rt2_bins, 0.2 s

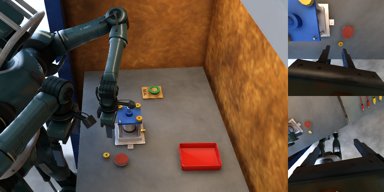R 299 -186 365, 0 0 -100, 0 -100 0, 110. L 338 102 131, 0 -1 -100, 5 -100 1, 39. Base. Camera 610 -768 1105, -12 74 -66, 98 17 2

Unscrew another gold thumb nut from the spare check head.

0 128 128 128 128 128 128 0 140 152 157 127 127 101 164 128 128 128
